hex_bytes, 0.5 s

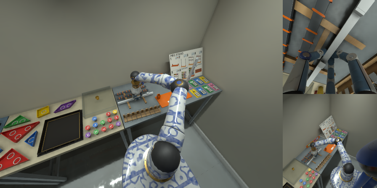R -42 714 592, 1 100 0, 39 0 -92, 10, tips 0 -18 147, 6 8 142, -7 8 142. Base. Head -22 48. Camera 738, 0 74 67, 100 0 0

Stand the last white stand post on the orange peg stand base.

8047F866C80D8057F2FFF800800800800800800800800800800800800800800
